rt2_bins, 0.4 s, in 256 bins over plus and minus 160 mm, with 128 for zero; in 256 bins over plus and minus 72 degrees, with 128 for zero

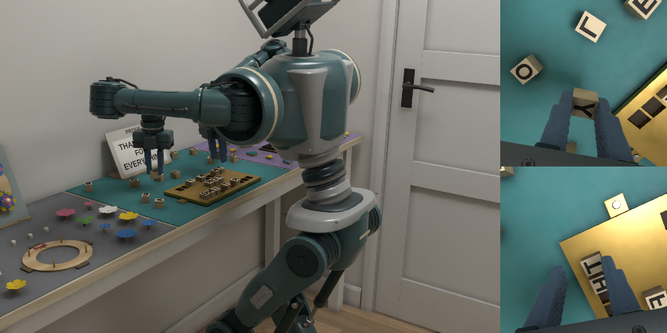R 375 -108 62, -2 -15 -99, -98 20 -1, 36. L 451 104 59, 0 0 -100, -89 -46 0, 23. Base. Camera -713 1284 609, 54 -78 -31, -82 -57 0

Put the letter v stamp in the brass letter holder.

0 149 111 131 132 126 57 172 102 111 138 129 128 65 224 128 128 128
